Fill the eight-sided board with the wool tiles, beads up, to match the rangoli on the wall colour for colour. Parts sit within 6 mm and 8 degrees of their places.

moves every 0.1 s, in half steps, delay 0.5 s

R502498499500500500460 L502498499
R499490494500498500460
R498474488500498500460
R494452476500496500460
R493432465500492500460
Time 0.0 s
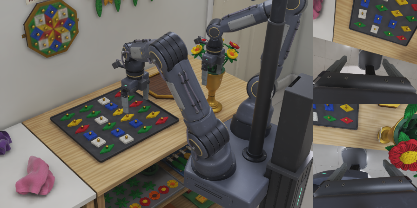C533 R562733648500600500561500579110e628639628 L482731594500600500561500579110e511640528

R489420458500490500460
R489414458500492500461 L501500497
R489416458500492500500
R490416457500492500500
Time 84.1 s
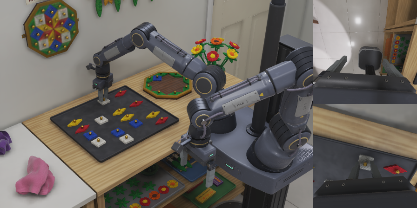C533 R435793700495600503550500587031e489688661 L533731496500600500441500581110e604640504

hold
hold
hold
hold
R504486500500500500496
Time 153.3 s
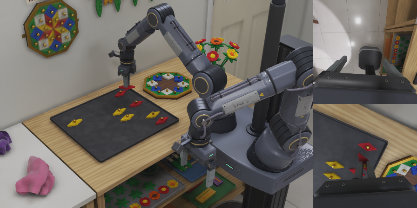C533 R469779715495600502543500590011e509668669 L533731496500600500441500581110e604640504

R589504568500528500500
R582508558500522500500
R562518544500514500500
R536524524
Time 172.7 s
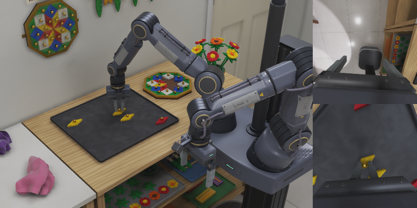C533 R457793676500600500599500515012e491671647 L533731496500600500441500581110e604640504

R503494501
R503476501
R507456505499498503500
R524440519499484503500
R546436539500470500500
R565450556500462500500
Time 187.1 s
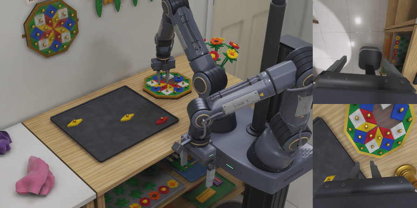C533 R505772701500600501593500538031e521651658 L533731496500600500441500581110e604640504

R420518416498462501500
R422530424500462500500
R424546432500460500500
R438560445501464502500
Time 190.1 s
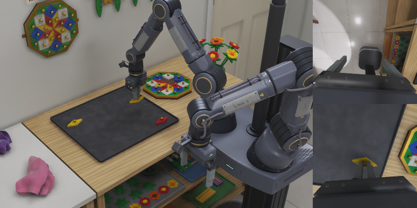C533 R483779688500600500559500581011e514655656 L533731496500600500441500581110e604640504

R569498590500512500500
R572498591500512500500
R571500589500514500500e528526546
R571500589501514502500
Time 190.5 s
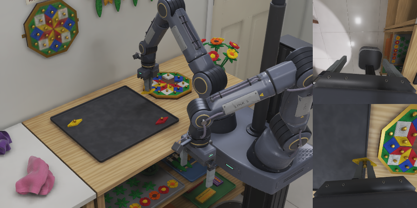C533 R497779708500600500567500574011e518657664 L533731496500600500441500581110e604640504

R572500586501514502500
R572504582502512499500
R563510570502510499500
R547518549
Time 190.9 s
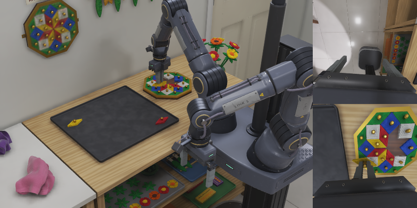C533 R512779726500600499574500568011e523662673 L533731496500600500441500581110e604640504

R531524528
R513524511
R504520503
R500510500
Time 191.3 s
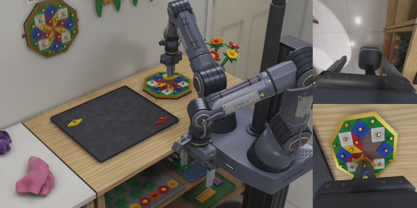C533 R524780740500600500578500562011e528669682 L533731496500600500441500581110e604640504

hold
hold
R501512497
R501524497
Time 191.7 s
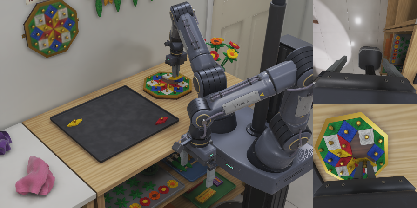C533 R528785744500600500579500562011e530674686 L533731496500600500441500581110e604640504

R501526497
R502518499500500500500
R504512500
R508510498
R506506499
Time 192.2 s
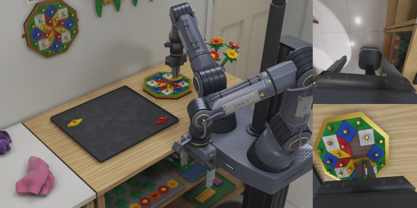C533 R528788744500600500579500562011e529676687 L533731496500600500441500581110e604640504

R504506498
hold
hold
hold
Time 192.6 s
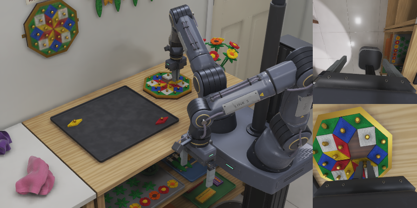C533 R528791744500600500579500562011e529678688 L533731496500600500441500581110e604640504

R502500499500500500520
hold
hold
hold
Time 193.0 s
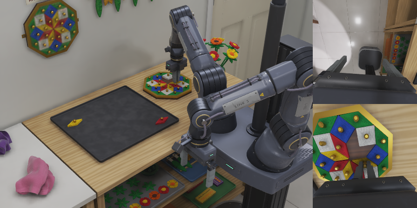C533 R528792744500600500579500562011e529679688 L533731496500600500441500581110e604640504

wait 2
R501484497
R499462494
R488448474
R470448441
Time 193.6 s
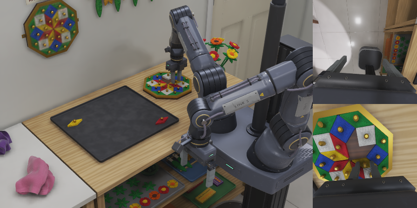C533 R529793744500600500579500561031e529679689 L533731496500600500441500581110e604640504

R463460411497500499500
R465476394496500497500
R475488384
R486496382496502497500
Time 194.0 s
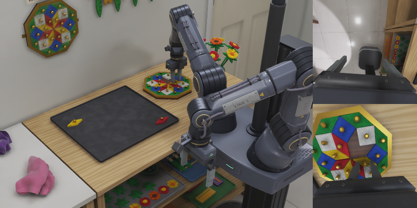C533 R528788743500600500579500561031e529674685 L533731496500600500441500581110e604640504

R492498377
R497498381496500497500
R499498380496500497500
R500498382496500497500
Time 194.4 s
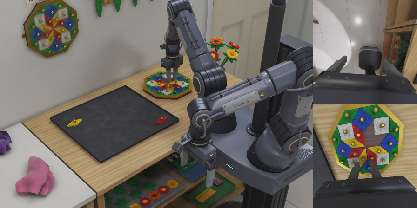C533 R520781722501600499579500562031e525662674 L533731496500600500441500581110e604640504

R495498382496500497500
R490500380495500498500
R479506382
R469514389497500499500
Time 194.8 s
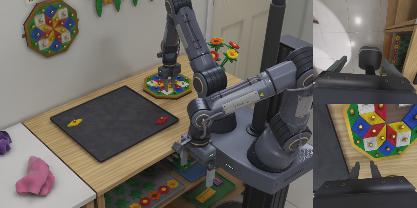C533 R518781697503600497579500561031e525653663 L533731496500600500441500581110e604640504

R466528407496500497500
R470544432
R479548461
R491542484
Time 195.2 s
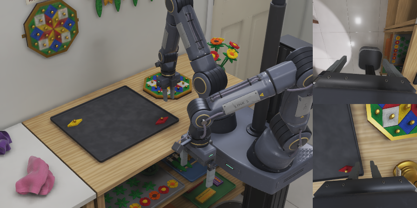C533 R515781672504600495579500561031e524648655 L533731496500600500441500581110e604640504

R498526496
R503512501
hold
hold
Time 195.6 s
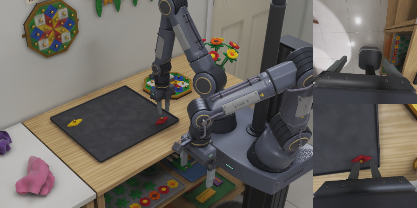C533 R509788658505600493579500561031e514653654 L533731496500600500441500581110e604640504

hold
R502498499500500500477
hold
hold
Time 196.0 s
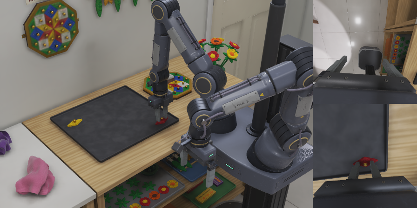C533 R509793657505600493579500561031e511657656 L533731496500600500441500581110e604640504

hold
hold
hold
R503486501
R502462504500500500496
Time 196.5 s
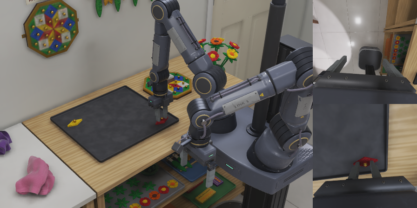C533 R509793657505600493579500561017e511657656 L533731496500600500441500581110e604640504

R506442524
R513432554500496500500
R517444586500492500500
R517464607500488500500
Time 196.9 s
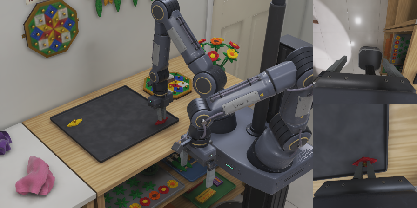C533 R509791657505600493579500561011e512656655 L533731496500600500441500581110e604640504

R513484616500486500500
R509494618500486500500
R507500621500486500500
R506500620500486500500e496534552
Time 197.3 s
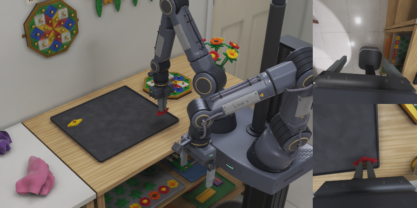C533 R511779670505600493577500564011e522647652 L533731496500600500441500581110e604640504

R505500618503484501500
R508498619503484501500
R509500618500486500500
R513500620500486500500
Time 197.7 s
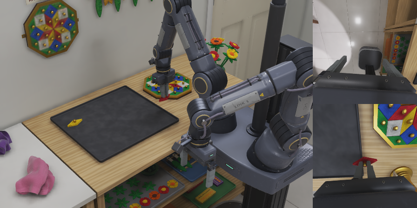C533 R513778694506600493570501571011e522652659 L533731496500600500441500581110e604640504

R518500620501484502500
R523500617503484501500
R527504608503488501500
R530508597503490501500
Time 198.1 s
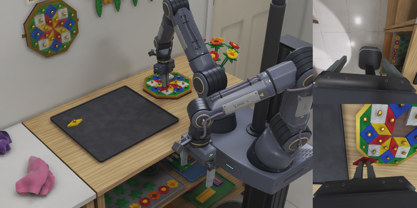C533 R514778716507600494563501578011e522660670 L533731496500600500441500581110e604640504

R527516570
R518526542
R507526517500498500500
R503518505
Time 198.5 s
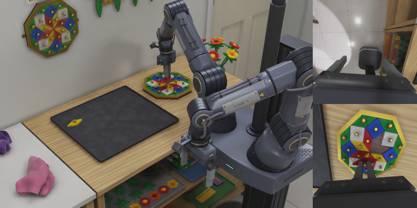C533 R518779740507600495555501584011e524672682 L533731496500600500441500581110e604640504

R502510499
R502504499
hold
hold
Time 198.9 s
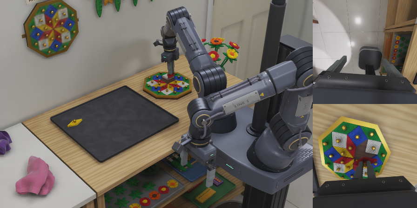C533 R522784750507600495552501586011e526681689 L533731496500600500441500581110e604640504

hold
R502510499
R502522499502502499500
R501526497
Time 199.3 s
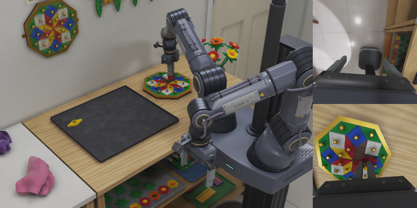C533 R522785750507600495552500586011e526682689 L533731496500600500441500581110e604640504

R500518500
R504512503
R506510503
R506508503
R503506501
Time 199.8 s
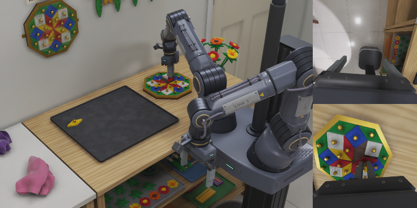C533 R522789750508600496553500585011e526684690 L533731496500600500441500581110e604640504

hold
hold
R502500499500500500520
hold
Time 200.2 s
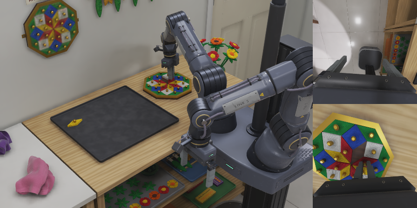C533 R523792751508600496552500585011e526686691 L533731496500600500441500581110e604640504

hold
hold
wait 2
R501494497
R498474496
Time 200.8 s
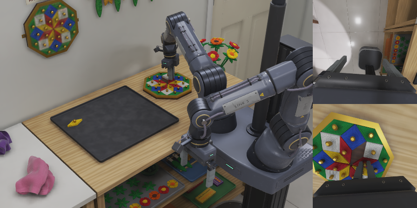C533 R523792751508600496552500585011e526687691 L533731496500600500441500581110e604640504

R491452491
R462446473501502502500
R431454449501506502500
R414470433501512502500
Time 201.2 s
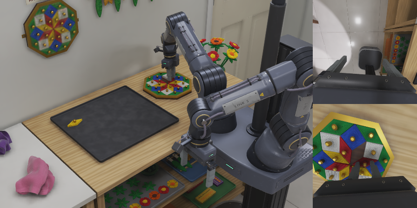C533 R523792751508600496553500585031e526687691 L533731496500600500441500581110e604640504

R411484428500514500500
R409494424501516502500
R410498422501516502500
R410498419501516502500
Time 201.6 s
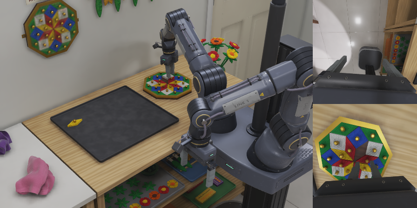C533 R517784747507600496553500585031e523678685 L533731496500600500441500581110e604640504

R412498418499516503500
R412498418501516502500
R416498421501516502500
R413498415501516502500
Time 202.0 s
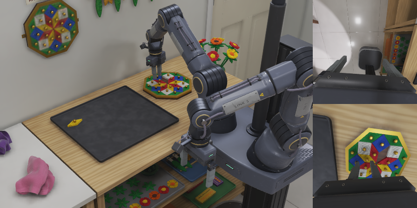C533 R498781733506600496562499579031e514672676 L533731496500600500441500581110e604640504

R417498418501516502500
R418500417501516502500
R417500415501516502500
R416498416501516502500
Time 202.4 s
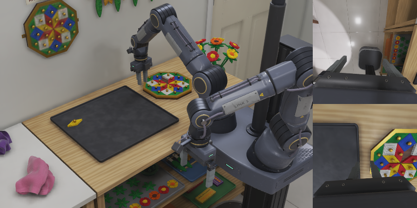C533 R480781716505600496570499571031e507670667 L533731496500600500441500581110e604640504

R416498416501516502500
R418498420502516504500
R416498421502516504500
R414498421501516502500
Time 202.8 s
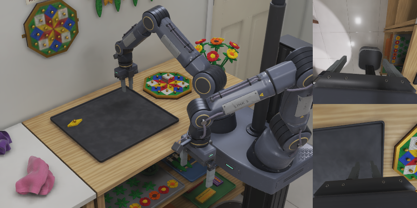C533 R462781699503600497578500562031e499670659 L533731496500600500441500581110e604640504

R414498421503516501500
R411500421503516501500
R412502425501516502500
R411510428501516502500
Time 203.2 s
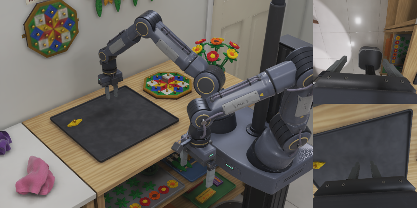C533 R441781680501600498586500552031e491672649 L533731496500600500441500581110e604640504

R415518435502516504500
R430536447501514502500
R455548468501510502500
R479548486
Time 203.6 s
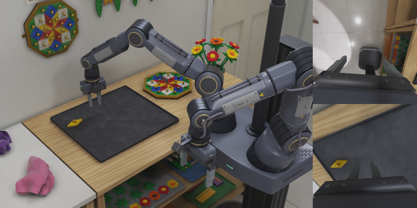C533 R422781665501600499591499541031e483681639 L533731496500600500441500581110e604640504

R494534497
R502516499
hold
hold
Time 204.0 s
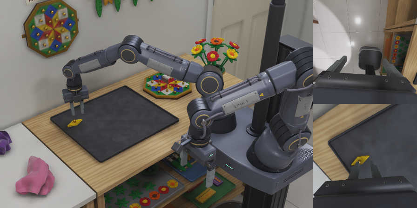C533 R408787654501600500594499533031e475697634 L533731496500600500441500581110e604640504

hold
R503498501
hold
hold
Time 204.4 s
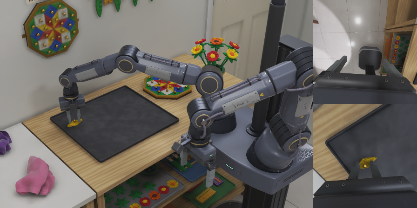C533 R406794653500600500595500532031e474701633 L533731496500600500441500581110e604640504

R503498501
hold
hold
R503496501500500500477
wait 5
R503486501
R504464500500500500496
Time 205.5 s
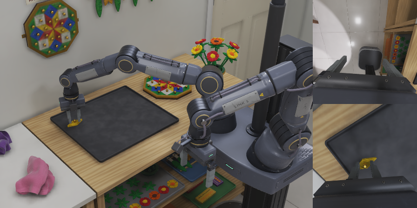C533 R406794654500600500595500532025e474701634 L533731496500600500441500581110e604640504

R516442512500498500500
R537432530500492500500
R558440553500486500500
R575460566500478500500
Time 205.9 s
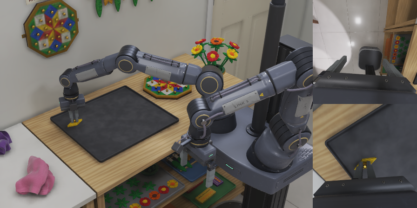C533 R406792654500600500595500532011e475700634 L533731496500600500441500581110e604640504

R582478576500474500500
R581492574500474500500
R583496573500474500500
R585498577502474499500
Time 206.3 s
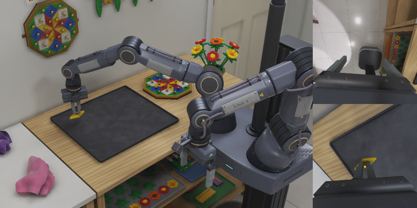C533 R415780661500600500592500538011e479687636 L533731496500600500441500581110e604640504

R585496577502474499500
R584498575499474498500
R582498576499474498500e541480551
R582498576500474500500
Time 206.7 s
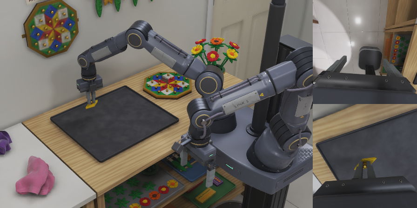C533 R429779675500600500585500553011e487676645 L533731496500600500441500581110e604640504

R582496576500474500500
R584496575500474500500
R585498577500472500500
R585498577500472500500
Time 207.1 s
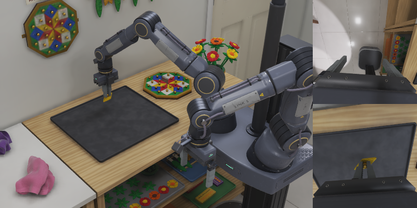C533 R447779690500600500573500568011e496670654 L533731496500600500441500581110e604640504

R585498577500474500500
R585498577500474500500
R585498577500474500500
R585498577500472500500
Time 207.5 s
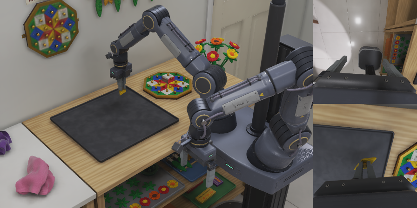C533 R464779706500600500559500581011e504668663 L533731496500600500441500581110e604640504

R583498578500472500500
R583498578500474500500
R582498576502474499500
R584500575503474501500
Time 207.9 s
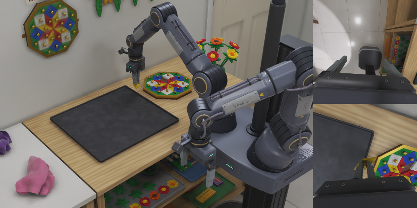C533 R483779723500600500540500592011e512668671 L533731496500600500441500581110e604640504

R578504569501476502500
R571510564500480500500
R550516546500488500500
R529524525
